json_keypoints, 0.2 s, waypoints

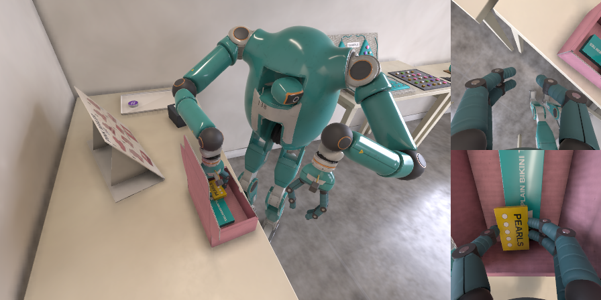R 484 -50 41, 0 1 -100, 87 -50 0, 45, tips 0 -52 146, 12 10 146, -12 10 145. L 446 252 136, 31 -1 -95, 1 -100 2, 33, tips 0 26 145, 12 -24 146, -12 -24 146. Base. Camera 912 264 699, -64 -39 -66, -56 83 4
{"right": {"points": [484.5, -50.3, 161.2, 456.0, -33.6, 41.4, 512.3, -65.7, 41.1], "thumb": [0.0, -51.5, 146.0], "index": [11.5, 10.3, 145.7], "middle": [-11.5, 10.4, 145.1]}, "left": {"points": [408.6, 253.5, 249.7, 446.5, 225.6, 136.2, 446.0, 278.2, 135.3], "thumb": [0.0, 25.7, 145.1], "index": [11.5, -24.1, 146.2], "middle": [-11.5, -23.9, 146.1]}, "base": [0.0, 0.0, 0.000]}

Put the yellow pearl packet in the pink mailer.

{"right": {"points": [511.2, -15.4, 168.0, 488.7, -2.2, 48.1, 533.0, -27.4, 47.8], "thumb": [0.0, -41.3, 146.1], "index": [11.5, 4.4, 143.6], "middle": [-11.5, 4.1, 142.8]}, "left": {"points": [408.1, 253.7, 249.6, 446.5, 225.9, 136.3, 446.0, 278.0, 135.4], "thumb": [0.0, 25.4, 145.0], "index": [11.5, -24.2, 146.2], "middle": [-11.5, -24.5, 146.1]}, "base": [0.0, 0.1, 0.000]}
